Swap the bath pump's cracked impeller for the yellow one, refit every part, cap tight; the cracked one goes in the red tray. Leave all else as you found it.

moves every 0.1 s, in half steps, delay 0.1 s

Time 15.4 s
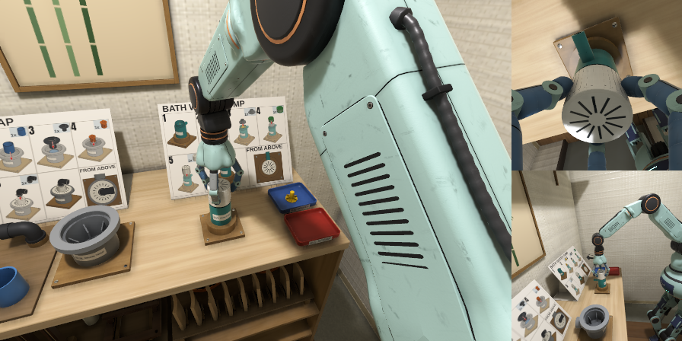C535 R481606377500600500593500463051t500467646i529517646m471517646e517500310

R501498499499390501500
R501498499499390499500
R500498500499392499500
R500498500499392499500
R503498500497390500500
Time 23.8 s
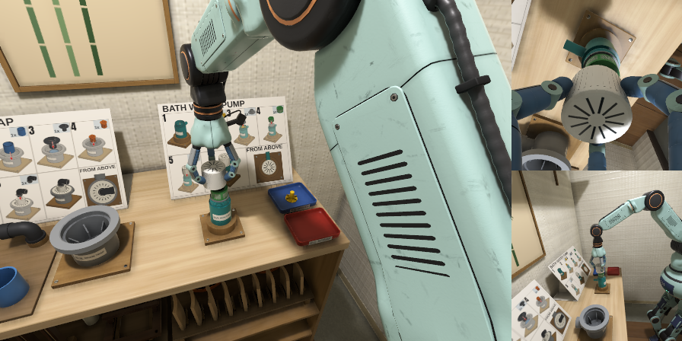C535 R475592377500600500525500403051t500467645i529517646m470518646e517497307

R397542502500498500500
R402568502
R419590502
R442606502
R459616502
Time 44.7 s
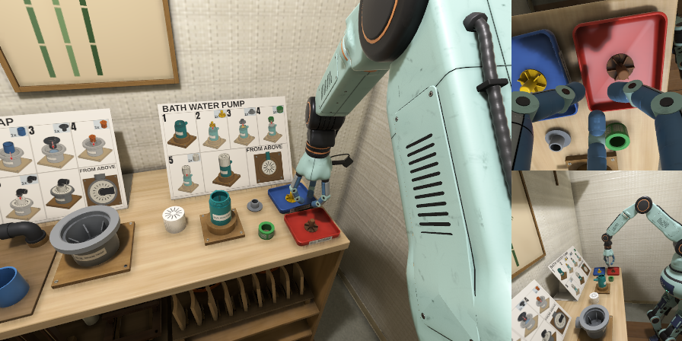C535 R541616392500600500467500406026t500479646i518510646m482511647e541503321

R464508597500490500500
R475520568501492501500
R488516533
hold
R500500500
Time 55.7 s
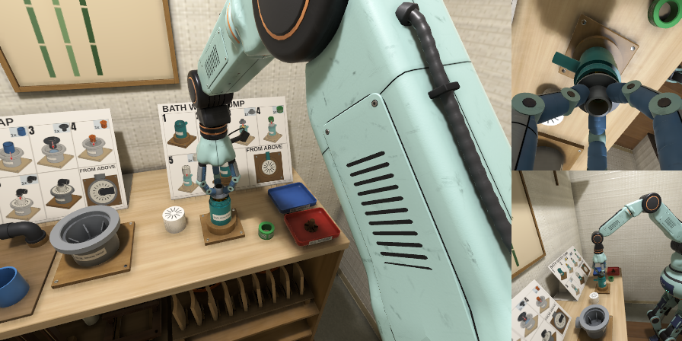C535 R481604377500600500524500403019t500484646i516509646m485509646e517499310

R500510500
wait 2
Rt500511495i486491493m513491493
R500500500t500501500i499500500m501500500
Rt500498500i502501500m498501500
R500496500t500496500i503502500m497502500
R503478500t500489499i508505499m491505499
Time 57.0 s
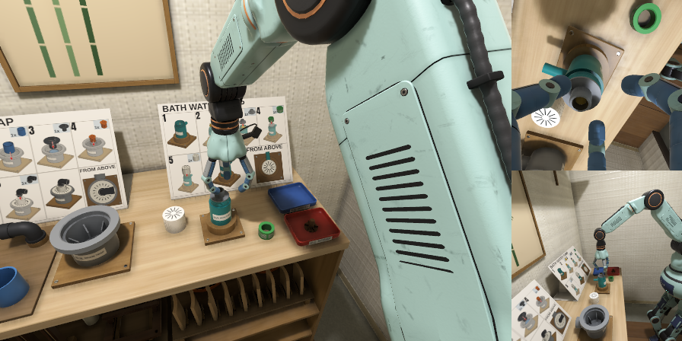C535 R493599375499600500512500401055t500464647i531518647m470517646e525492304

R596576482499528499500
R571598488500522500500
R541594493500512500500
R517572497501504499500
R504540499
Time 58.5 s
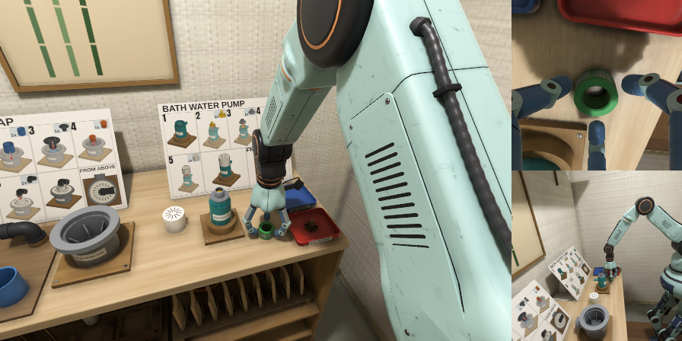C535 R513632371500600500491500400054t500465647i531517647m470518647e527502317

R500518500
hold
hold
Rt500505500i495497500m505497500
hold
Rt500505500i495497500m505497500
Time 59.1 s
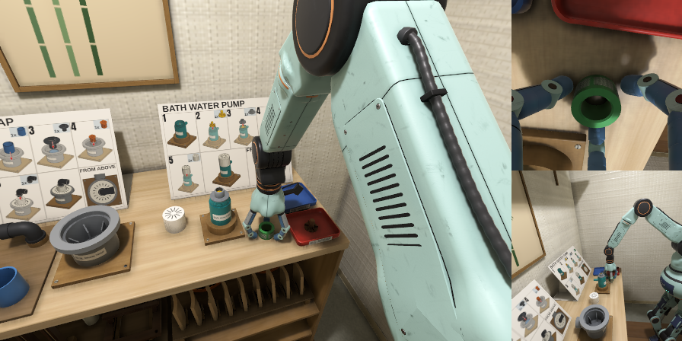C535 R513635371500600500491500400047t500469647i528516647m473516647e527503318

Rt500505500i495497500m505497500
Rt500505500i495497500m505497500
Rt500499500i498499499m502499500
Rt500506498i491495496m508495497
Rt500512495i483491492m516491492
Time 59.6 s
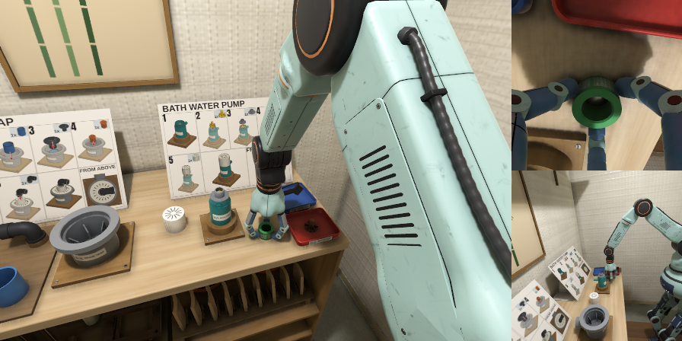C535 R513635371500600500491500400040t500471647i524514647m476514647e527503318

R500496500t500518493i478488489m521488489
R500476500i479488490
R500452500
R496426499500498500500
R490406502500496500500
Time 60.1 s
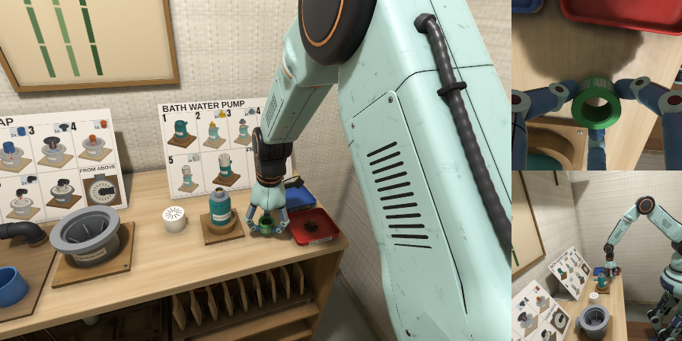C535 R513625371500600500492500400038t500473646i523513646m477513646e528498313

R476394504499492499500
R459392507499488499500
R438404512499482499500
R422420516500478500500
R407448518499472501500
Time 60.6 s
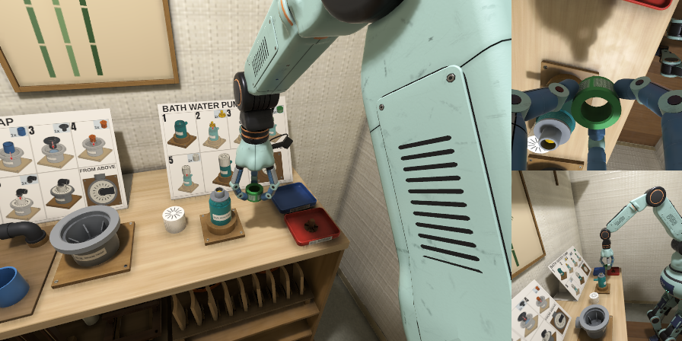C535 R499598374500600501505501400038t500473646i523513646m477513646e527491303

R401476518497470500500
R421504515500476500500
R449520512501484501500
R476516504
R494506500499498501500
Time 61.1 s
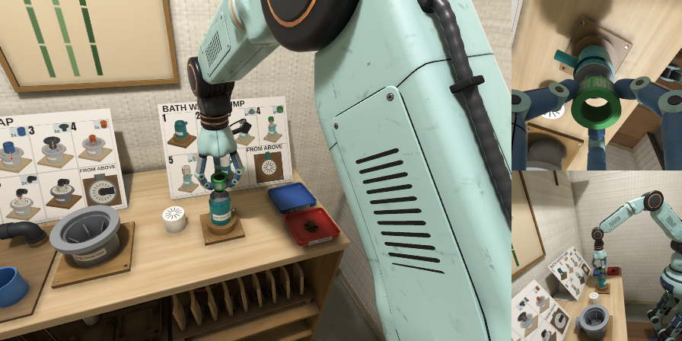C535 R481597377500600500524500403038t500473646i523513646m477513646e519497307

R500502500
hold
R500502500
R500512500
R500522500
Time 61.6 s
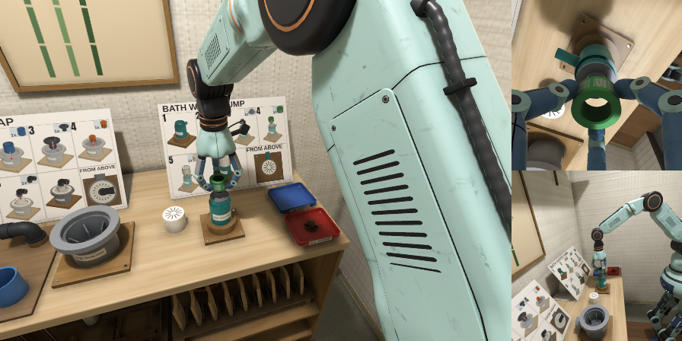C535 R481599377500600500524500403038t500473646i523513646m477513646e519497308

R500526500
R500524500
R500522500
R500520500
R500512500
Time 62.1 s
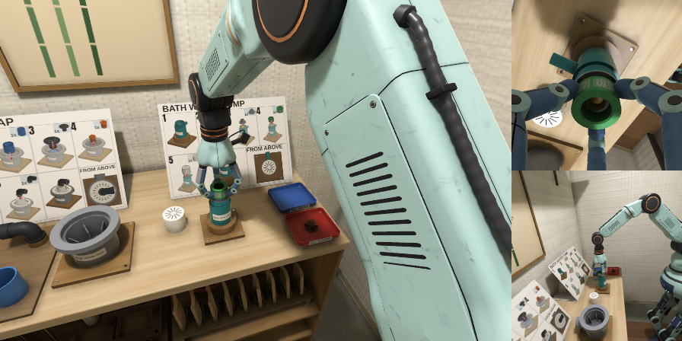C535 R481605377500600499524500403038t500473646i523513646m477513646e517499310

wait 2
Rt500508497i490494496m510494496
R500500500t500501500i499500500m501500500
Rt500498500i502501500m498501500
R500496500t500496500i503502500m497502500
R500478500t500489500i509505500m491505500
R497462500t500486500i512507500m487507500
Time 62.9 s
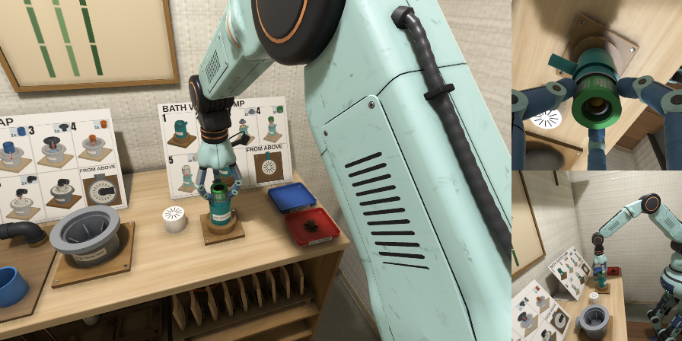C535 R481603377500600500524500403048t500467646i528516647m473516646e518499309

R483460500t500491500i509505500m490505500
R460468500m495503500
R428484502
R402502502500498500500
R395530501
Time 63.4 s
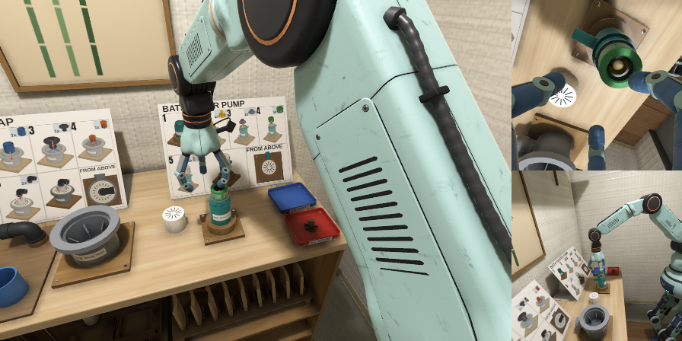C535 R467597377500600500525500403068t500458646i536521647m464521647e512502309

R404556501
R426578504
R448590502501500501500
R473578502
R492560500
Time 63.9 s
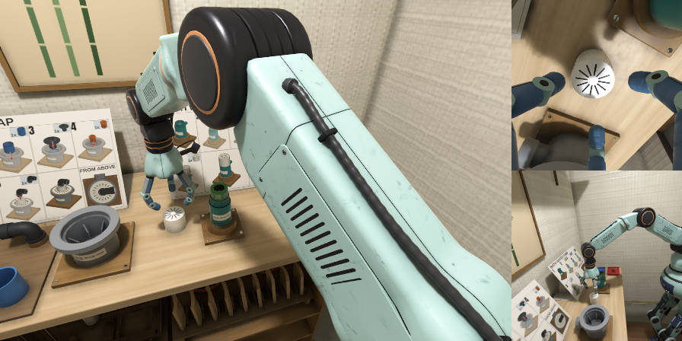C535 R449616377501600499525499403068t500458646i536521647m464521647e499517315

R499532499
hold
R500500500
hold
R500504500
R500516500
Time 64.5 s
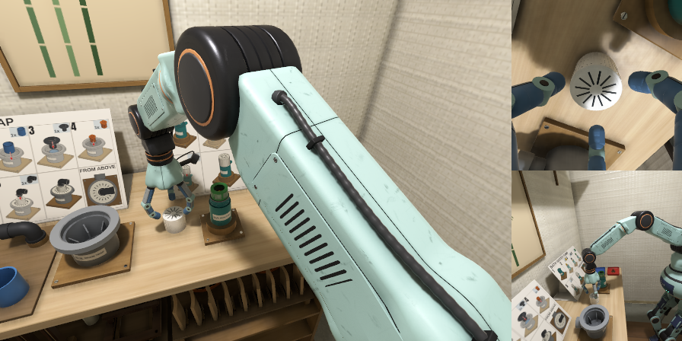C535 R449620377500600500525500403068t500458646i536521647m464521647e499519316

R499528499
R499534499
R500534500
R500534500
R500530500
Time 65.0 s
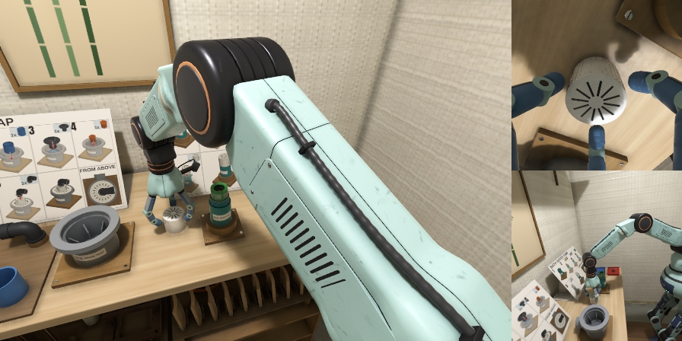C535 R449628377500600500525500403068t500458646i536521647m464521647e497523318

R500518500
hold
hold
R500500500500498500500t500505500i495498500m504497500
hold
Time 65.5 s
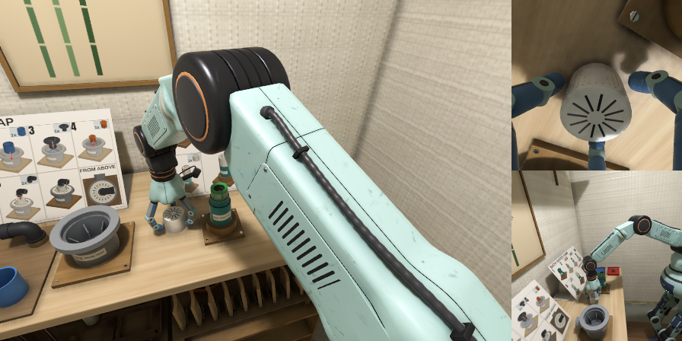C535 R449632377500600500526500403066t500459646i536520647m464521647e497524319

Ri495498500m504498500
Rt500505500i495497500m505498500
Ri495497500m505498500
Rt500499500i500499500m504497500
Rt500506498i492495497m508495497
Rt500520493i475485489m524486490
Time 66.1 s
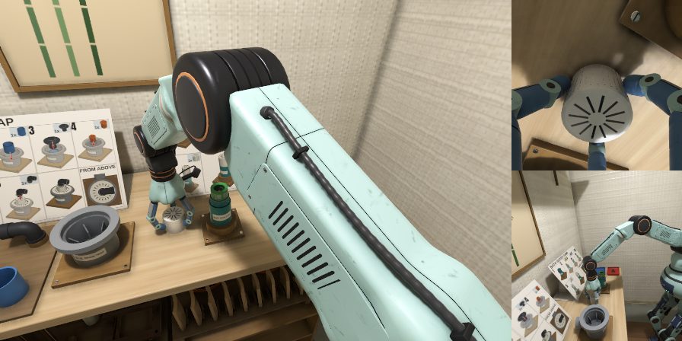C535 R449632377500600500526500403056t500463647i531518647m470517647e497524319

Rt500533486i462478477m536480478
Rt500535484i459476474m539478475
R500496500
R500476500
R501450501
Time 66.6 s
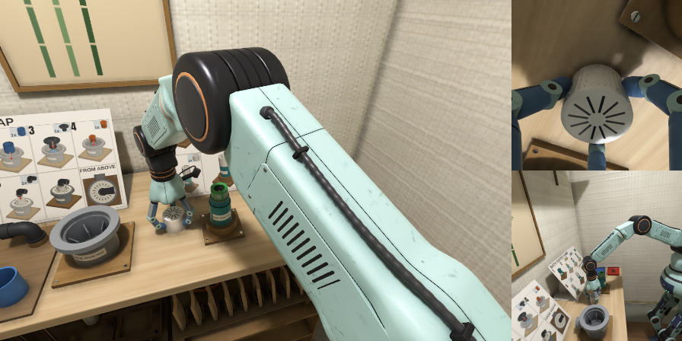C535 R449631377500600500526500403051t500466646i529518646m471517646e497523318

R506420500
R513398498
R527390498500502500500
R541386501
R562396499
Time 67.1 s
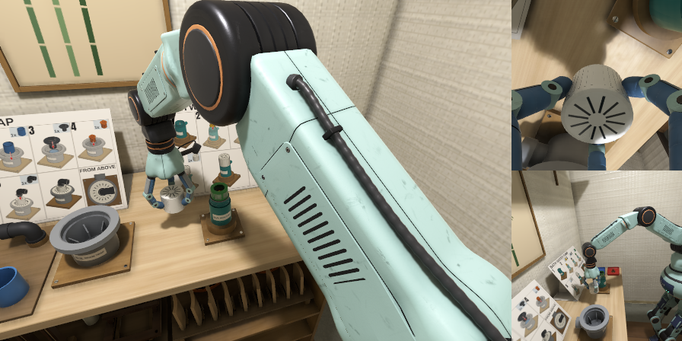C535 R453606377499600500525501403051t500466646i529518646m471517646e505509312

R581412498
R598440498499502499500
R605468499
R583500501
R555520501
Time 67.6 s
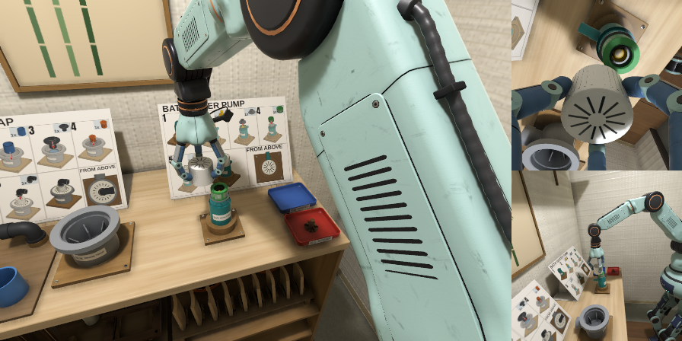C535 R476589377499600500524501403051t500466646i529518646m471517646e519496305

R525518500i461475474
hold
hold
hold
R500516500
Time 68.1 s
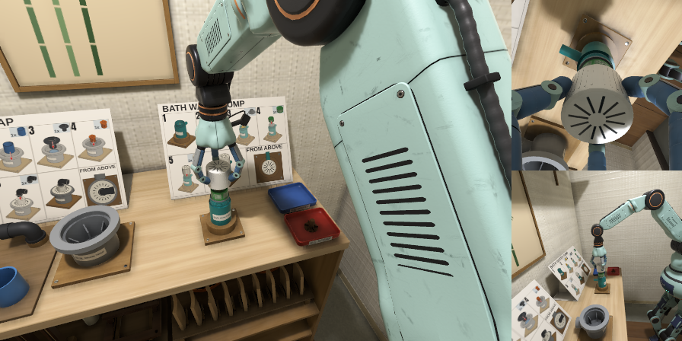C535 R481592377500600500524500403051t500466646i529518646m472517646e520495305

R499530499
R499534499
R499530501
R500532500
R500530500
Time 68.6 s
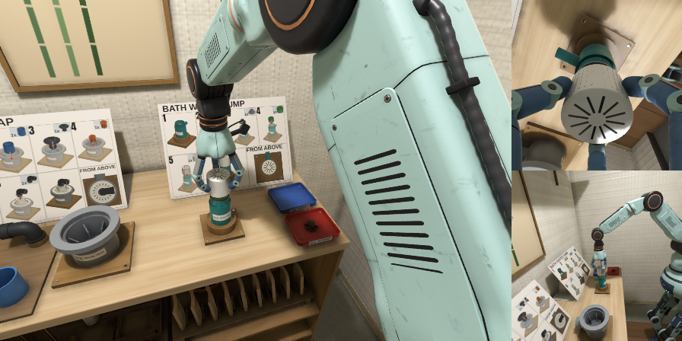C535 R481599377500600500524500403051t500466646i529518646m472517646e518498308

R500530500
R500528500
R500516500
hold
R501504499
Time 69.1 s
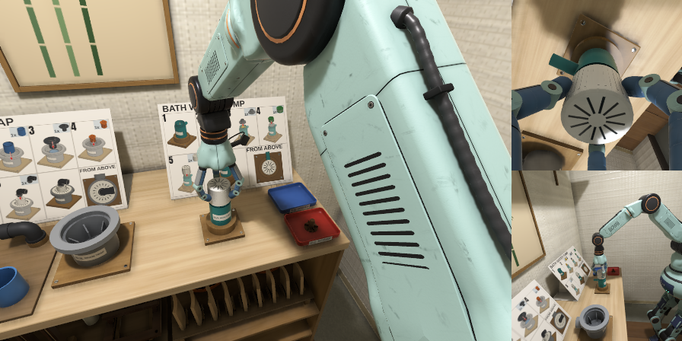C535 R481605377500600500524500403051t500466646i529518646m472517646e517499310

Ri461474474
R501504499500504500500
R500504500500526500500
R500504500500552500500
R500504500500578500500
R500504500500598500500
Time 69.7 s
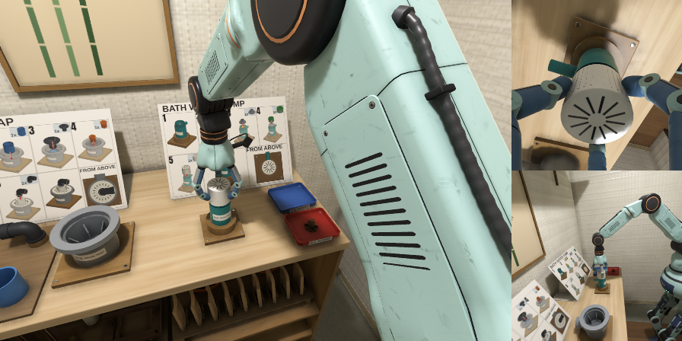C535 R481605377500600501497501400051t500466646i529517646m472517646e517499309

R500504500500606500500
R500504500500612500500
R500504500501612501500
R500504500501610501500
R500504500500610500500
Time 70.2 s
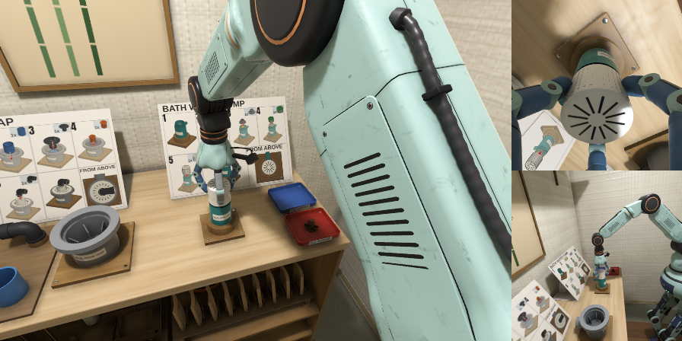C535 R481605377500600500414500448051t500466646i529517646m472517646e517500310

R500504500500612500500
R500504500501612501500
R500504500503612500500
R500504500501612499500
R500504500500612500500
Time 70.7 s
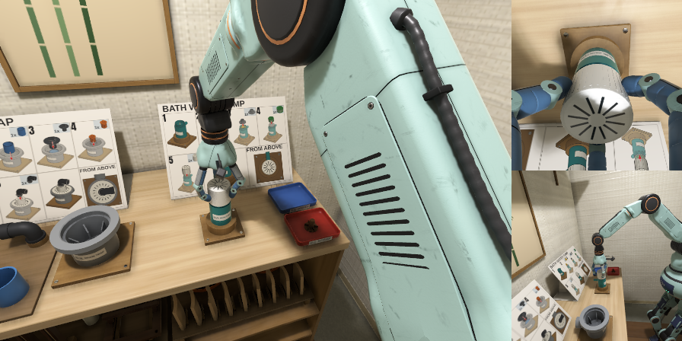C535 R481606377500600500412500548051t500466646i530517646m472517646e517500310

R500504500501612501500
R500504500503610500500
R500504500501612499500
R500504500501610499500
R500504500503608500500
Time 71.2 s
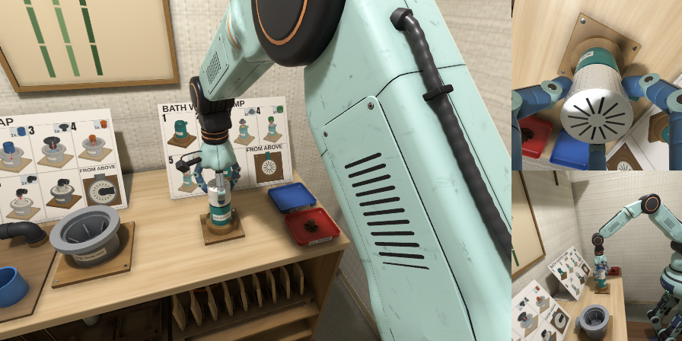C535 R482606377500600500497500600051t500466646i530517646m472517646e517500310

R500504500503612500500
R500504500501610499500
R500504500501612499500
R500504500501612499500
R500504500500612500500
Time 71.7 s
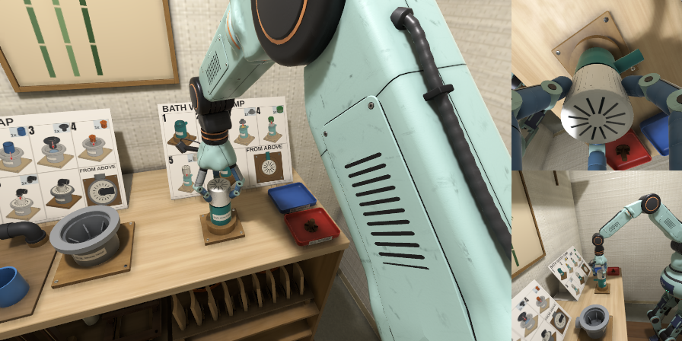C535 R482606377500600500584500553051t500466646i530517646m472517646e517499310

R500504500500610500500
R500504500501610499500
R500504500501608499500
R500504500501604499500
R500504500500586500500
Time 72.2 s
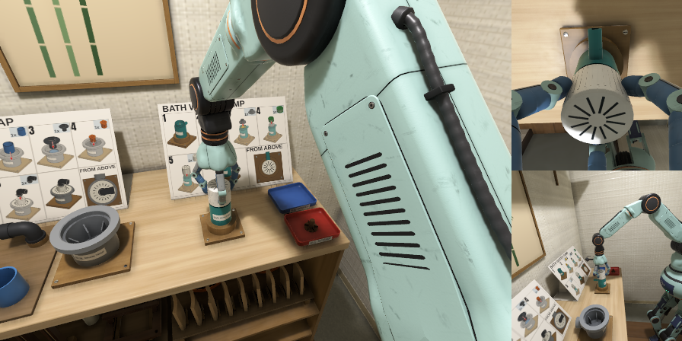C535 R481606377499600500590501456051t500466646i530517646m472517646e517499310

R500504500500562500500
R500504500499534499500
hold
Rm537477476
hold
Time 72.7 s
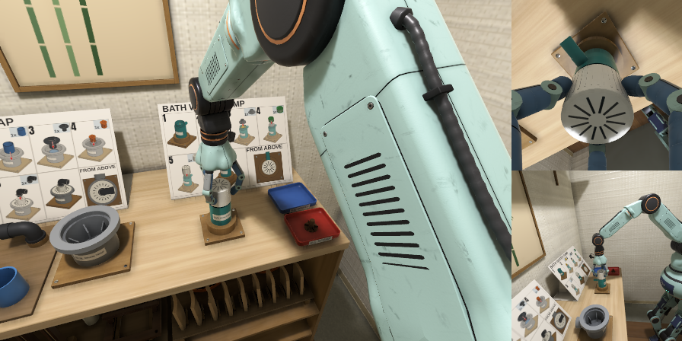C535 R481606377500600500567500426051t500466646i530517646m472517646e517500310

Rt500526489i469480483m530481484
Rt500509498i488492497m511493497
R501502499t500499500i501500500m500501500
Rt500497500i502501500m498502500
R500500500500496500500t500496500i503502500m497502500
R501500501500476500500
R500500500499448499500
R500502500499422499500i502501500m497501500
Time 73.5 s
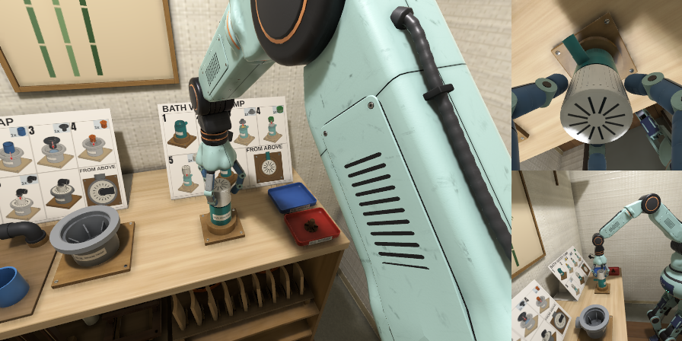C535 R482606377500600500580500440060t500461646i533519646m468519646e517500310

R500502500499402501500m497501500
R500502500499394501500
R500500500500390500500t500499500
R500500500499390499500
R500500500499390499500
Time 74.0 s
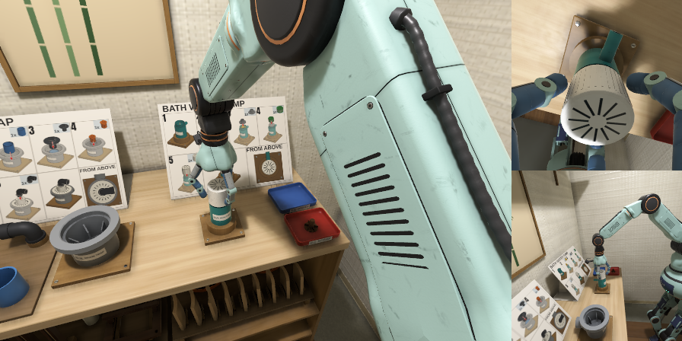C535 R481606377500600500594500534063t500460646i535520646m466520646e517500310

R500500500499392501500
R500500500499392501500
R501500501499392499500
R500500500499390499500
R500500500497390500500
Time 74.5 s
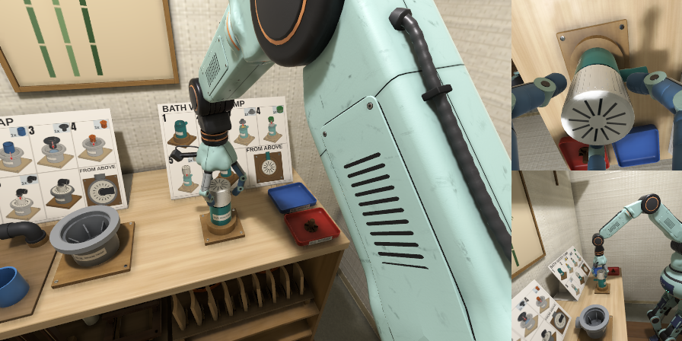C535 R481606377500600500519500598064t500460646i535520646m466520646e517500310

R500500500499392501500
R500500500500392500500
R500500500500390500500
R500500500499390499500
R500500500499390499500
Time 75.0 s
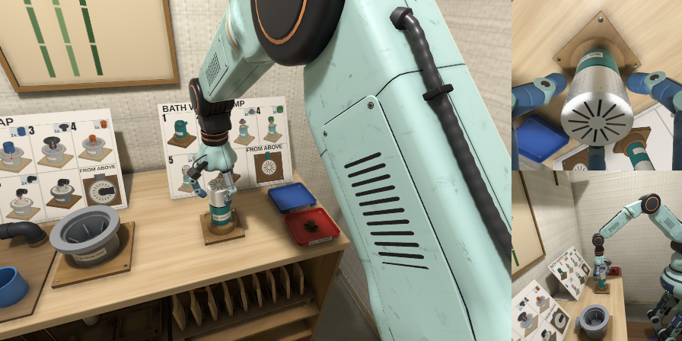C535 R482606377500600500425500566064t500460646i535520646m466520646e517500310

R500500500499392499500
R500500500499390499500
R500500500497392500500
R499500501499392501500
R499500501500392500500
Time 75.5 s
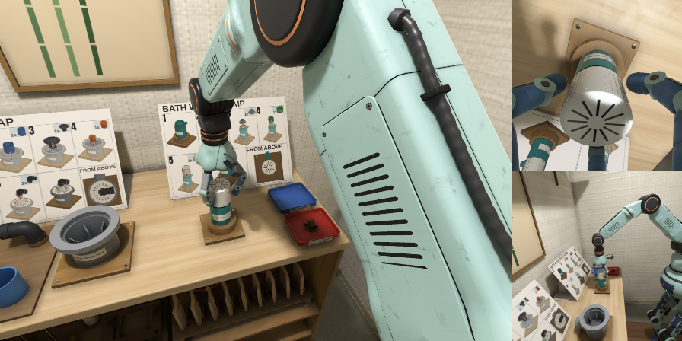C535 R481606377500600500405500470064t500460646i535520646m466520646e517500310

R500500500500390500500
R500500500499390499500
R500500500499390499500
R500500500500394500500
R500500500499396501500
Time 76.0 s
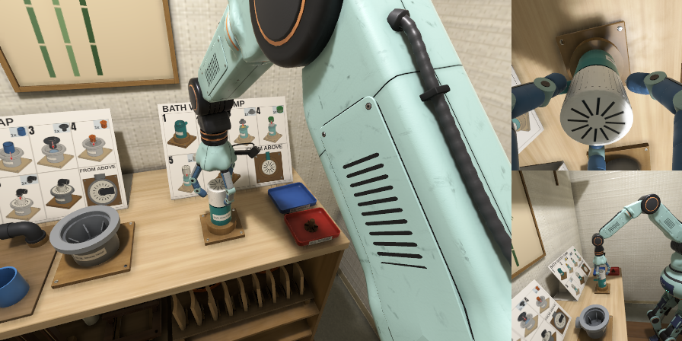C535 R481606377500600500477500403064t500460646i535520646m466520646e517500310

R500498500499416499500
R500500500500440500500
R500500500500468500500
R501500501500488500500
R500500500
